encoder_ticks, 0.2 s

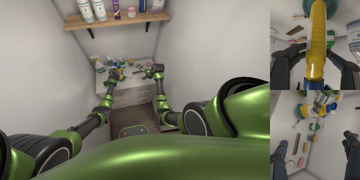R joints 6 7 105 13 -97 -40, 620 -168 270, 69 52 -50, 40 30 86, 126, tips 0 -75 146, 12 74 146, -12 74 147. L joints -16 22 64 -41 -37 -70, 752 29 172, 59 -46 -66, 61 79 0, 37, tips 0 29 145, 12 -25 146, -12 -25 147. Torso joints 816. Camera 97 -13 961, 44 -9 -89, -20 -98 0
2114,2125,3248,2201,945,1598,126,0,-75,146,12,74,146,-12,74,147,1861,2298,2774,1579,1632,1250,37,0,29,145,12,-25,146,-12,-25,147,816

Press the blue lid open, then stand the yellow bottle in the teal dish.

2114,2124,3248,2200,945,1598,126,0,-75,146,12,74,147,-12,74,147,1860,2300,2769,1554,1624,1276,22,0,6,137,12,-8,141,-12,-8,141,816
